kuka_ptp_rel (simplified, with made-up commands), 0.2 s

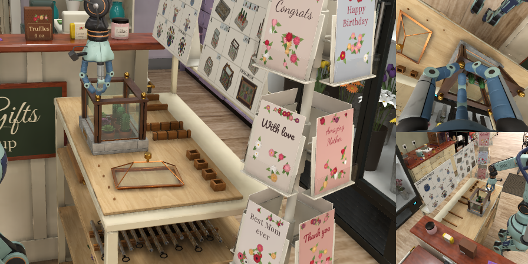R joints 18 -4 120 3 56 -108, 331 -104 1069, 0 -1 -100, 1 100 -1, 14, tips 0 -14 147, 13 8 147, -14 8 147. Torso joints 266. Base. Camera 8 -1712 1617, 35 86 -38, 94 -35 7

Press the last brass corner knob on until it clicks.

GRIP(3.7)
SET_thumb({thumb_x 0.0, thumb_y 4.5, thumb_z 0.0})
SET_index({index_x -3.4, index_y -1.6, index_z 0.0})
SET_middle({middle_x 3.5, middle_y -2.9, middle_z 0.0})
